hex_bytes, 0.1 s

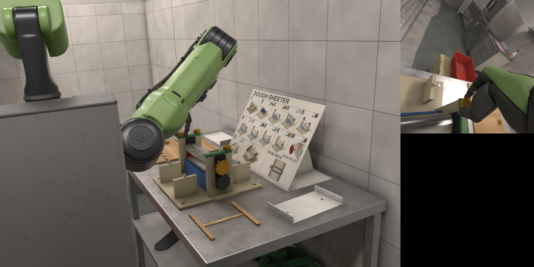R -96 364 1261, 3 98 18, -99 1 12, 9, tips 15 29 124, 15 62 125, 7 43 68, -10 40 60. Base. Camera 533, -2 28 96, 100 6 0

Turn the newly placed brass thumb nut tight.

800800800800800800FFF8008008008008008008018017E880080D7EC800800800
